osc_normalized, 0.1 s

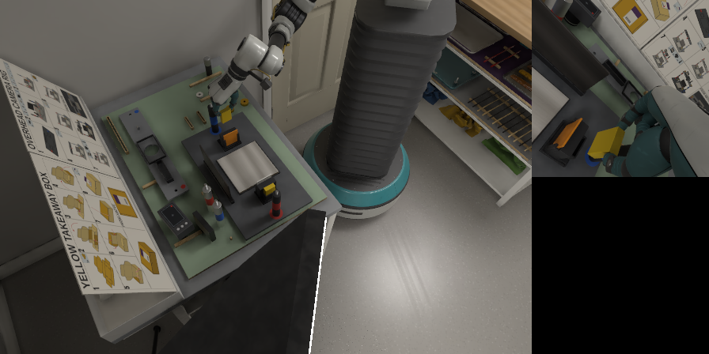R 457 -518 977, -11 -11 -99, 74 -67 -1, 17, tips 15 24 124, 15 68 125, 6 45 63, -10 43 56, -22 42 51. Base. Camera 1259 -207 1948, -51 -12 -85, -21 98 -1

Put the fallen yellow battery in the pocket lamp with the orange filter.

[0.004, -0.003, -0.052, -0.005, -0.001, -0.018, 0.95, 0.000, 0.000, 0.000, 0.000, 0.000, 0.000, 0.000, 0.000, 0.000, 0.000, 0.000, 0.000, 0.000, 0.000, 0.000, 0.000, 0.000, 0.000]
